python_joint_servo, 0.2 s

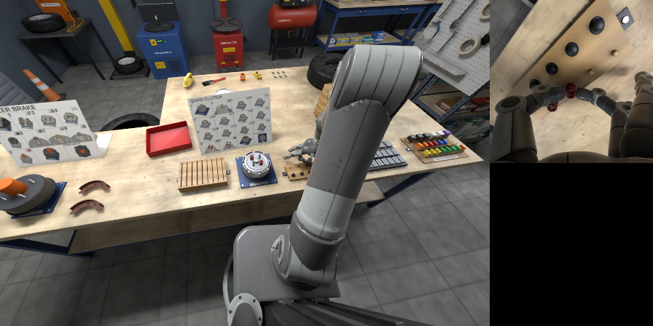R joints 13 28 -12 116 -2 42 -95, 499 -193 29, 1 0 -100, 61 79 0, 15, tips 0 -22 157, 30 112 167, 0 17 159, -30 113 167. Torso joints 747. Camera 12 154 746, 58 -2 -82, -4 -100 0
arm.servo_j([0.235, 0.484, -0.210, 2.030, -0.030, 0.740, -1.656])
arm.gripper.move(0.015)
arm.move_thumb(0.000, -0.022, 0.157)
arm.move_index(0.030, 0.112, 0.167)
arm.move_middle(0.000, 0.017, 0.159)
arm.move_ring(-0.030, 0.113, 0.167)
torso.move(0.747)

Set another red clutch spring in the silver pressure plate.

arm.servo_j([0.231, 0.463, -0.214, 2.029, -0.044, 0.764, -1.657])
arm.gripper.move(0.000)
arm.move_thumb(0.000, -0.020, 0.157)
arm.move_index(0.030, 0.107, 0.170)
arm.move_middle(0.000, 0.013, 0.158)
arm.move_ring(-0.030, 0.107, 0.170)
